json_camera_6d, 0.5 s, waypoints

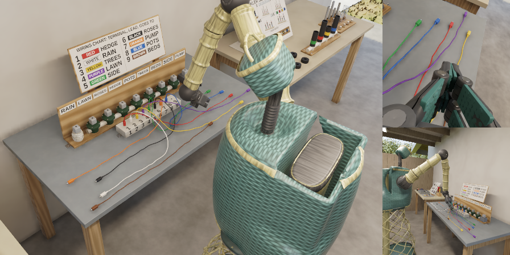R 75 -131 2028, 39 15 91, 81 41 -42, 0. Base. Camera 1355, 5 -76 -65
{"arm": {"position": [0.075, -0.131, 2.028], "rotation": [0.432, -0.901, -0.040, 0.812, 0.408, -0.417], "gripper": 0.000}, "base": [0.000, 0.000, 0.000]}

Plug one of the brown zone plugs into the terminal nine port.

{"arm": {"position": [0.091, -0.099, 2.032], "rotation": [0.323, -0.901, -0.288, 0.789, 0.425, -0.444], "gripper": 0.022}, "base": [0.000, 0.000, 0.000]}
